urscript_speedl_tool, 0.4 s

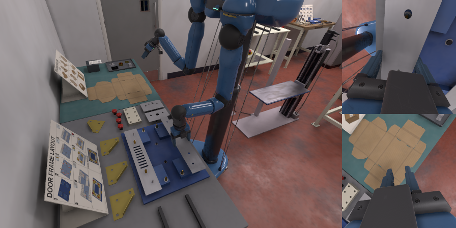R -192 576 1394, -55 81 21, 35 0 94, 30. L 81 784 694, 13 99 5, -91 14 -40, 79. Base. Camera 861, 2 64 77, 100 -3 0

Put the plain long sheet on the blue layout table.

speedl(in_tool([0.000, 0.000, 0.000, 0.00, 0.00, 0.00]), a=5) # right
rq_move(173) # right
speedl(in_tool([-0.003, -0.001, 0.011, 0.01, -0.01, -0.01]), a=5) # left
rq_move(68) # left
set_base([0.000, 0.000, 0.000])
